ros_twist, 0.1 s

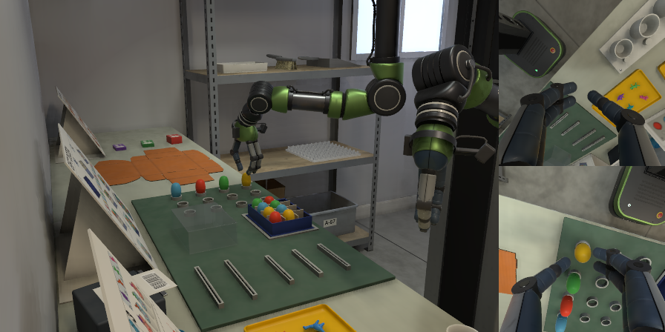R 381 -452 874, 0 0 -100, -36 93 0, 32, tips 0 -25 145, 12 24 147, -12 24 147. L 379 289 981, 0 0 -100, 77 64 0, 16, tips 0 17 146, 12 -16 146, -12 -16 146. Base. Camera 905 803 1266, -38 -88 -27, -92 40 -2

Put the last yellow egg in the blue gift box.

right_twist: {linear: {x: 0.000, y: 0.005, z: -0.002}, angular: {x: 0.00, y: 0.00, z: 0.00}}
right_gripper: {position: 0.032}
right_thumb: {thumb_x: 0.000, thumb_y: 0.000, thumb_z: 0.000}
right_index: {index_x: 0.000, index_y: 0.000, index_z: 0.000}
right_middle: {middle_x: 0.000, middle_y: 0.000, middle_z: 0.000}
left_twist: {linear: {x: 0.000, y: 0.000, z: 0.000}, angular: {x: 0.00, y: 0.00, z: 0.00}}
left_gripper: {position: 0.015}
left_thumb: {thumb_x: 0.000, thumb_y: 0.000, thumb_z: 0.000}
left_index: {index_x: 0.000, index_y: 0.000, index_z: 0.000}
left_middle: {middle_x: 0.000, middle_y: 0.000, middle_z: 0.000}
cmd_vel: {linear: {x: 0.000, y: 0.000}, angular: {z: 0.00}}
